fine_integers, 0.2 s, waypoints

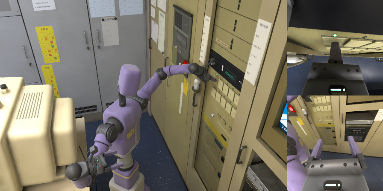R 225 -336 1324, 55 83 -7, 83 -55 2, 68. L 393 478 1343, 60 56 -57, 68 -73 0, 0. Camera 686 -863 2078, -44 72 -54, 86 51 -2
22548,-33619,132360,-16890,-9245,-15932,6800,39263,47827,134324,-23492,-9241,-12238,0

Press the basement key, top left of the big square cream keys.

22797,-33272,132397,-16909,-9256,-15926,6800,37058,46563,135209,-22608,-10648,-14175,1800
